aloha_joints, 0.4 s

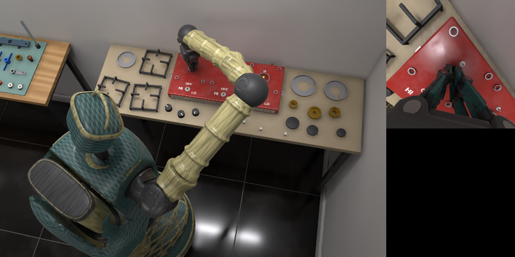R joints 123 13 60 102 -60 -65 15, 663 116 901, 0 0 -100, 86 -51 0, 8. Torso joints 507. Base. Camera -60 -636 2482, 27 31 -91, 63 -77 -8
[2.139, 0.219, 1.055, 1.783, -1.054, -1.137, 0.262, 0.07, 0.507, 0.000, 0.000, 0.000]

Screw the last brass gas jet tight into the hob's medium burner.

[2.249, 0.145, 0.919, 1.781, -0.912, -1.025, 1.072, 0.05, 0.508, 0.000, 0.000, 0.000]
